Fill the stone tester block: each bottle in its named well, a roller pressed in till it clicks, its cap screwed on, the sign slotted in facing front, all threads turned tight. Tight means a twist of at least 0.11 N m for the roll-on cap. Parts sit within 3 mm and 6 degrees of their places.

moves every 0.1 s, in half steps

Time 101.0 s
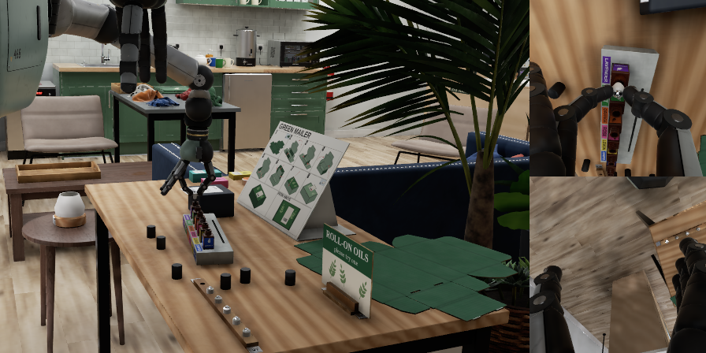C513 R461516466500600500494500600126t500425645i523574647m500574647r477574647e410443412 L454613696497600499597504523009t500514644i523413641m500488646r477412641e395501681

L501502496497502496500t500476487m500536478
L499506494r500499499
L499508494t500475487
L499508496
L498508498
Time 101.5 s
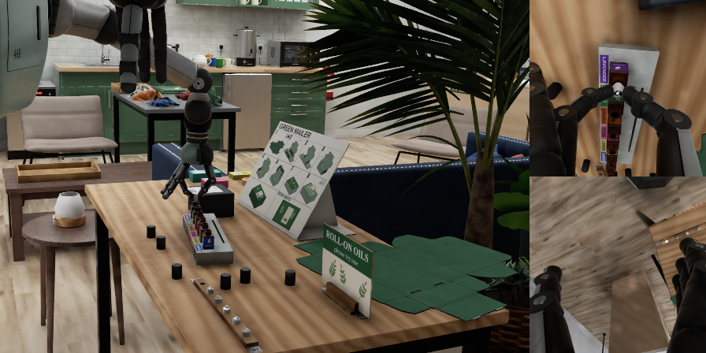C513 R461516466500600500494500600126t500425645i523574647m500574647r477574647e410443412 L455615695498600498597502522008t500514644i523413641m500489646r477415642e396502681

L498508498
L500506498
L500506498e512498498
L498508498
L498512498
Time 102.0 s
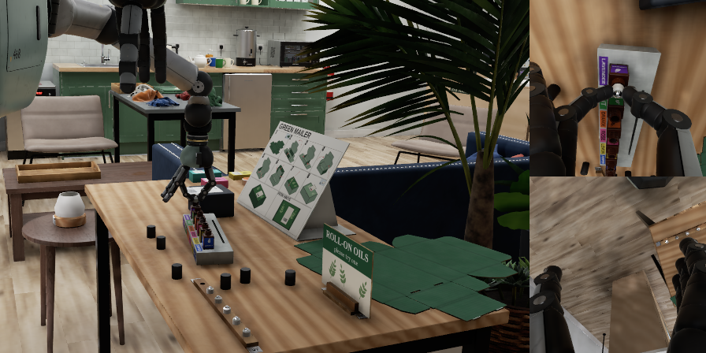C513 R461516466500600500494500600126t500425645i523574647m500574647r477574647e410443412 L455617695498600498597502522008t500514644i523413641m500488646r477416643e397502681

L498516500
L498516500
L496514499500500500500t500477488m500537477
L498500500
hold
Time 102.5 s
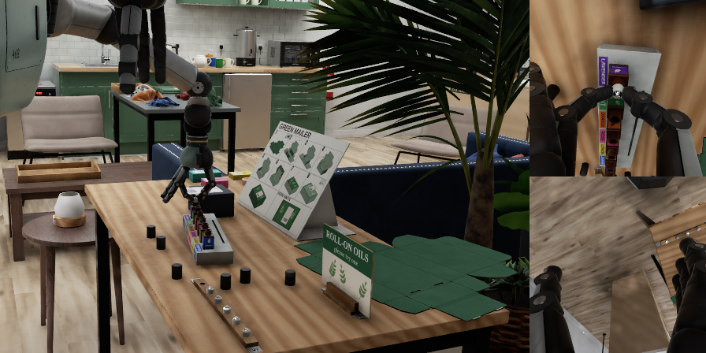C513 R461516466500600500494500600126t500425645i523574647m500574647r477574647e410443412 L455617695498600498597502523008t500513644i523413641m500488646r477416643e397502681

hold
hold
hold
hold
L500498500
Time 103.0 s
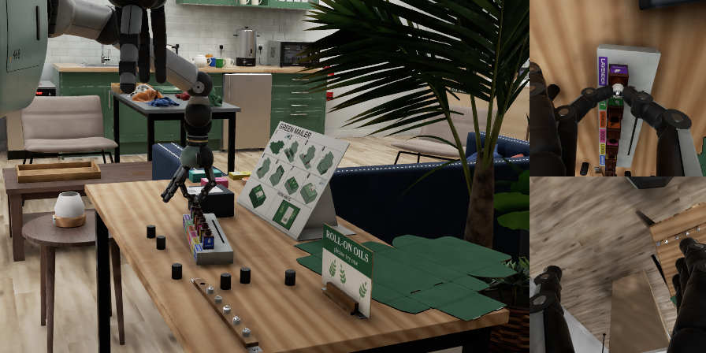C513 R461516466500600500494500600126t500425645i523574647m500574647r477574647e410443412 L455617695498600498597502522008t500513644i523413641m500488646r477416643e397502681

hold
hold
hold
L498498498
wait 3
L498500498t500482491i500499499m500529484r500497498
L496504499t500494498i500499500m500511496r500499499
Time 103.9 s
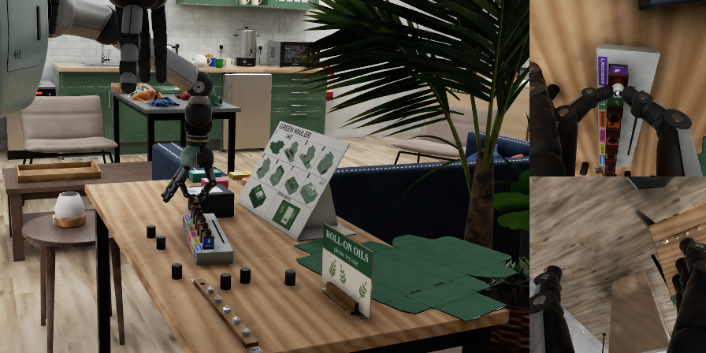C513 R461516466500600500494500600126t500425645i523574647m500574647r477574647e410443412 L455617695498600498597502522008t500514644i523413642m500488646r477416643e397502681

Lt500501500m500500501r500499500
L498502498500502500500i500499499m500499500
Lr500498499
Lt500501500i500501501m500500499
L496492499t500503500i500499499m500497500r500496498
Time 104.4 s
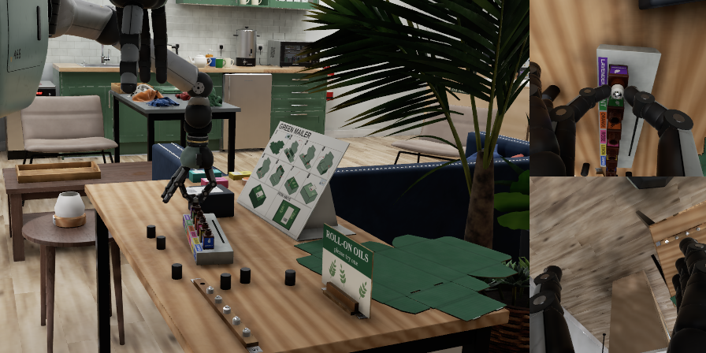C513 R461516466500600500494500600126t500425645i523574647m500574647r477574647e410443412 L455618695498600498598502522012t500516644i523413641m500486646r477415643e397502681

L497482494500498500500t500508500i500493495m500492500r500492495
L501468478t500513500i500493495m500489500r500494496
L508458455500496500500t500513501i500486489m500488500r500489492
L514466421i500488491r500493495
L518482393500496500500i500492494r500489491
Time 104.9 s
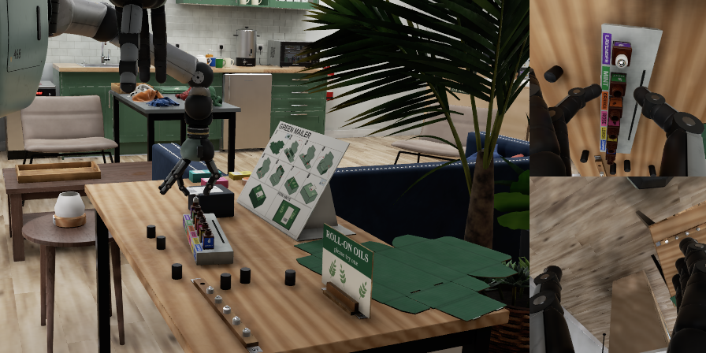C513 R461516466500600500494500600126t500425645i523574647m500574647r477574647e410443412 L456611689498600498597502524036t500528645i523407637m500474646r477407637e394500682

L520492382500494500500t500502500
L522498380500494500500i500496496
L520504380500494500500i500496496
L520506380500494500500r500496496e558504484
L518506380498494502500i500498498
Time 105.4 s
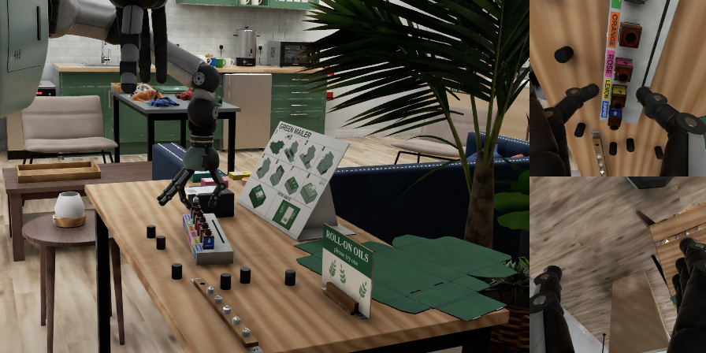C513 R461516466500600500494500600126t500425645i523574647m500574647r477574647e410444412 L462611654498600499596502529042t500531645i523402633m500471646r477400632e404502679

L520506382
L518512382500496500500r500497498
L520512380500494500500i500497498
L518514380500494500500r500497497
L518516382500494500500i500496497
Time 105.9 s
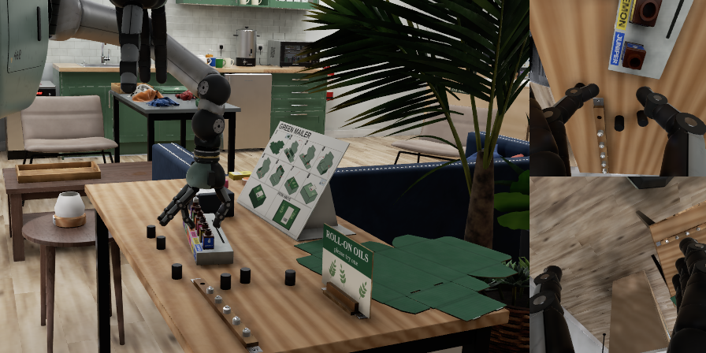C513 R461516466500600500494500600126t500425645i523574647m500574647r477574647e410444412 L468614621497600499594503534042t500531645i523401633m500471646r477398630e425507669

L519518384498494500500i500496496r500499499e580524435
L519520384498496500500
L519522386500496500500i500497497
L517526389500494500500i500497498
L515530401
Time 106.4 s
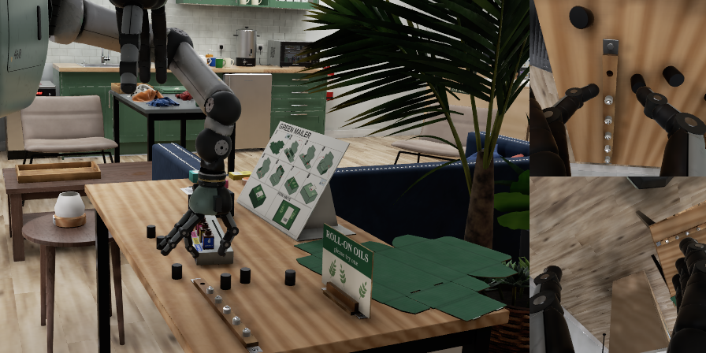C513 R461516466500600500494500600126t500425645i523574647m500574647r477574647e410443412 L474620589497600499592503539042t500531645i523400631m500471646r477397629e445516648

L512530422500496500500
L505526449
L503520475i500499499
L499512494
hold
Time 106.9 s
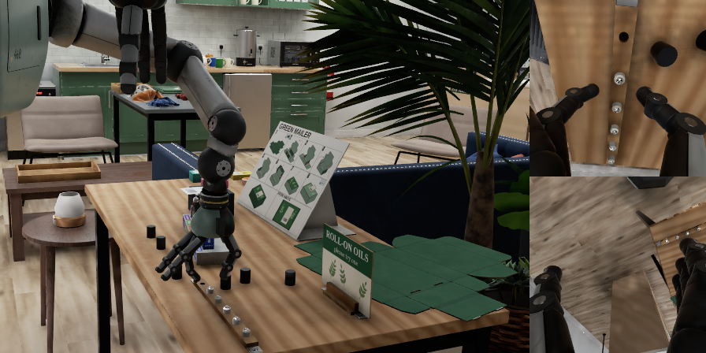C513 R461516466500600500494500600126t500425645i523574647m500574647r477574647e410443412 L476627577497600499591503541042t500531645i523398629m500471646r477397629e451522637

hold
hold
hold
hold
hold
L500500502
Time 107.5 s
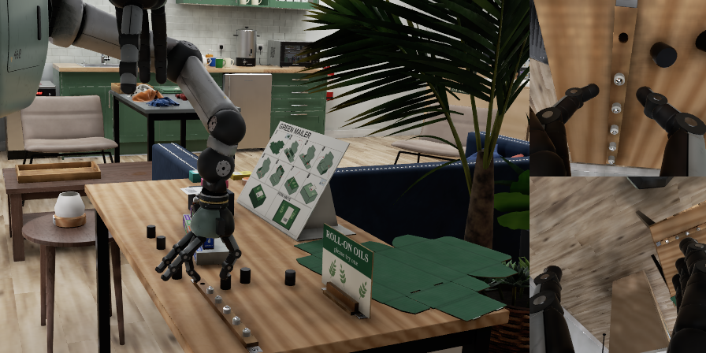C513 R461516466500600500494500600126t500425645i523574647m500574647r477574647e410443412 L476627577497600499591503540042t500531645i523397629m500471646r477397629e451521637

hold
L498500502
hold
hold
L496508503t500497500m500503500
L496518503t500495500m500505500
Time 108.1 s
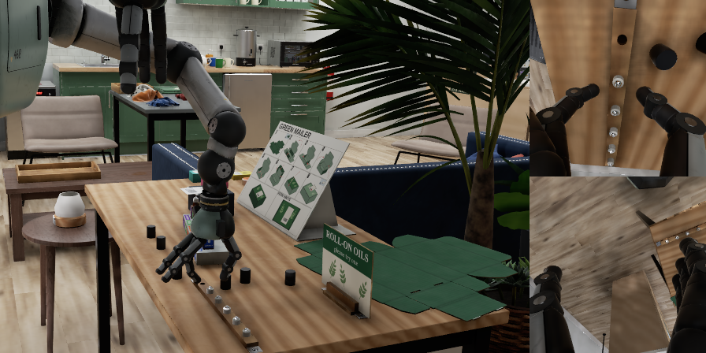C513 R461516466500600500494500600126t500425645i523574647m500574647r477574647e410443412 L476628578497600499591503541040t500530645i523397629m500472646r477397629e450522637

L496522503
L498520500t500495500m500505500e503506492
L498516500t500495500m500505500
L498512500t500495500m500505500
L496510501t500495500m500505500
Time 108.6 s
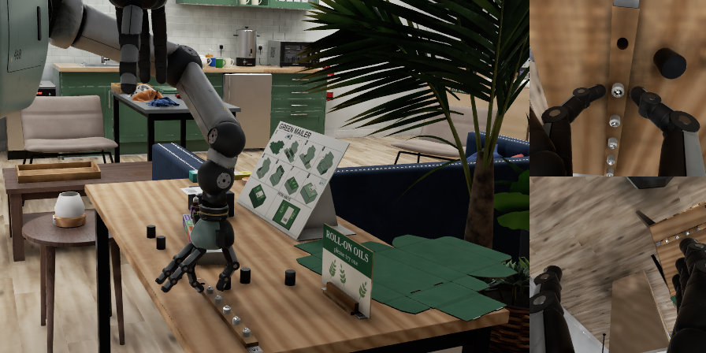C513 R461516466500600500494500600126t500425645i523574647m500574647r477574647e410444412 L476633578497600499591504541025t500523645i523397629m500480646r477397629e451524636

L498506502t500495500m500505500
Lt500495500m500505500
L498500500t500495500m500505500
Lt500495500m500505500
Lt500495500m500505500
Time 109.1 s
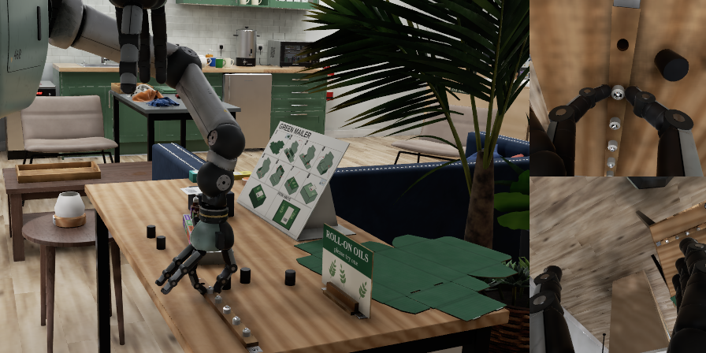C513 R461516466500600500494500600126t500425645i523574647m500574647r477574647e410444412 L476634578497600499591503541014t500517645i523397629m500485647r477397629e450525636

Lt500496498i500501501m500507497r500501501
Lt500494498i500505504m500510496r500505504
Lt500492497i500506505m500512495r500506505
Lt500491497i500506505m500512496r500506505
Li500506505m500513495r500506505
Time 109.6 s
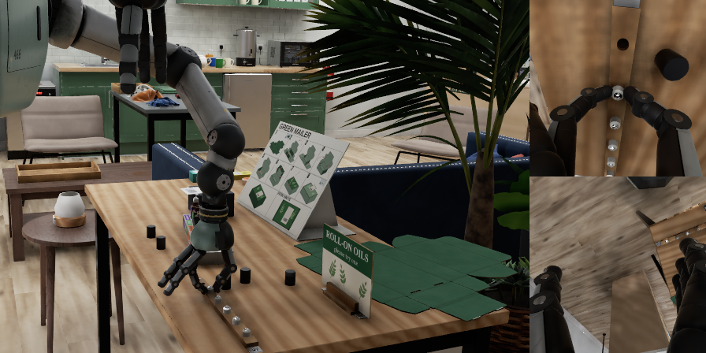C513 R461516466500600500494500600126t500425645i523574647m500574647r477574647e410444412 L476634578497600499591503541010t500515645i523403634m500487646r477403634e450525636

Lt500491496i500506505m500515494r500506505
L498498502t500490496i500506504m500516493r500507505
L498488502t500489496i500504502m500517493r500504503
L499472504i500502501m500518492r500503502
L495452521t500493497i500506504m500513495r500504502
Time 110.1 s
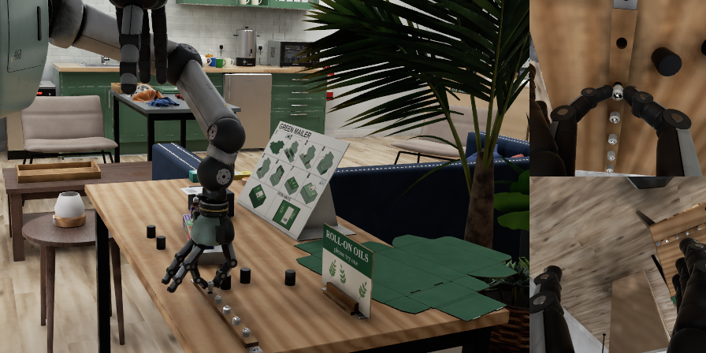C513 R461516466500600500494500600126t500425645i523574647m500574647r477574647e410444412 L476631578497600499591503540009t500514644i523410639m500488646r477410639e450523637

L490440546500502500500t500494498i500507504m500510496
L484440577500504500500i500507504r500504502
L482450601500506500500t500492497m500513495r500506503
L479458614500506500500t500491496i500504502m500515494r500506503
L479466614500506500500t500492497i500504502m500512495r500506503e434460578
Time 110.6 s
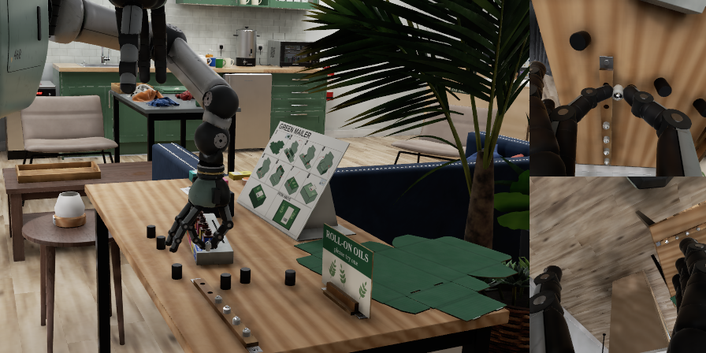C513 R461516466500600500494500600126t500425645i523574647m500574647r477574647e410444412 L471616603497600499593503536009t500515645i523418644m500488646r477418643e439513656

L477472614500506500500t500494498m500510497r500505502e433460568
L479476616500506500500i500503501
L479478616500506502500m500510496
L478482618500506502500
L477484616500506500500
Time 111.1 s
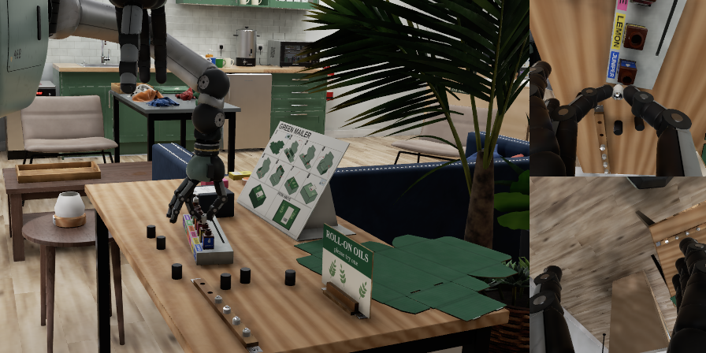C513 R461516466500600500494500600126t500425645i523574647m500574647r477574647e410443412 L466610635497600498595504531010t500515645i523422645m500488647r477423645e418504673

L477488616502506500500t500493497m500511495
L477490616502506500500
L477492616502506500500m500510496
L477498616502504500500t500492497m500512495
L477502614502504500500t500490496m500514494
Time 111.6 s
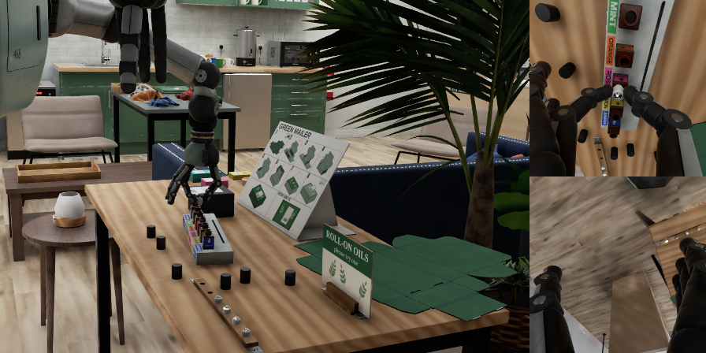C513 R461516466500600500494500600126t500425645i523574647m500574647r477574647e410443412 L460609668497600499596503526009t500515645i523422645m500488646r477423645e400501680

L480508602502506500500t500492497m500512495
L483514583m500511496
L489516554500502500500t500494498m500510497
L493516525m500510496
L497508506502502500500
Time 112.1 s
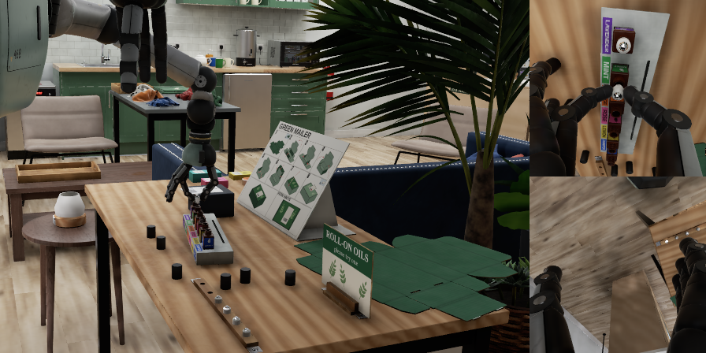C513 R461516466500600500494500600126t500425645i523574647m500574647r477574647e410443412 L457613684496600499597504523010t500515645i523422645m500487647r477423645e397502681

hold
hold
L498498498
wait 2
L497498496
hold
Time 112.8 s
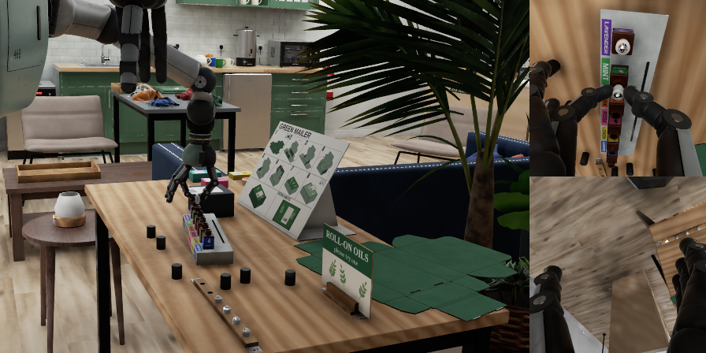C513 R461516466500600500494500600126t500425645i523574647m500574647r477574647e410443412 L457613684497600499597503523010t500515645i523422645m500488647r477423645e397502681

L499498496
hold
hold
hold
L498500498498500500500t500490496i500499500m500515494r500498499
L498504498t500488495m500518492r500499500
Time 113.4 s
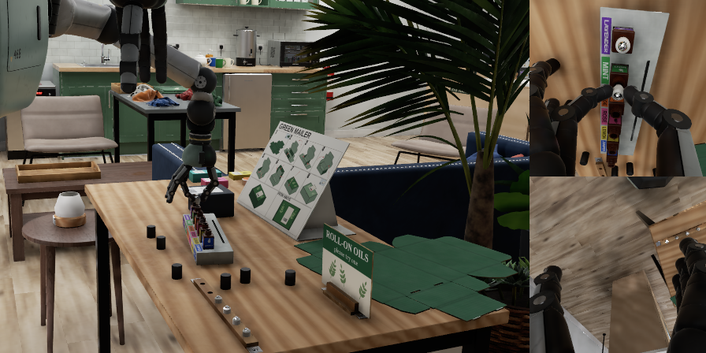C513 R461516466500600500494500600126t500425645i523574647m500574647r477574647e410443412 L457614683497600499597504523010t500515645i523422645m500488647r477422645e397502681

L500506498498500500500
L499506496t500488495i500501500m500518492
L497506496r500501500e512496498
L497504496
L500502498500500500500
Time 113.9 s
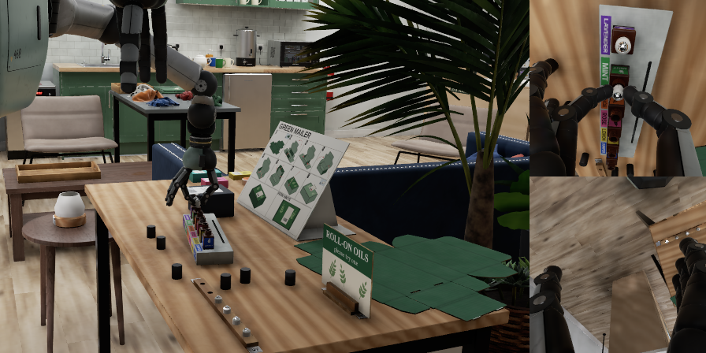C513 R461516466500600500494500600126t500425645i523574647m500574647r477574647e410443412 L457616683496600498597504523009t500514645i523422645m500488646r477422645e399502680

L498504498
L498506498
L498506498
L498504500
L498506500t500487494m500520490
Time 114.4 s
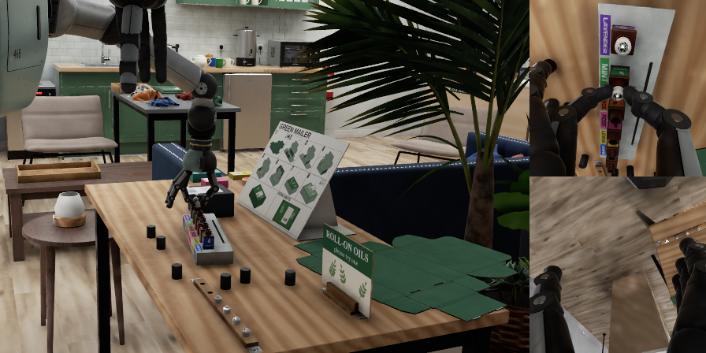C513 R461516466500600500494500600126t500425645i523574647m500574647r477574647e410443412 L457617683496600498597504523009t500514644i523422645m500488646r477422645e400502680

L498508498t500484493m500524488
L498510498t500482492m500528486
L498512500t500480490m500531482
L498514500t500478489m500534480
L496516499t500476487m500537476
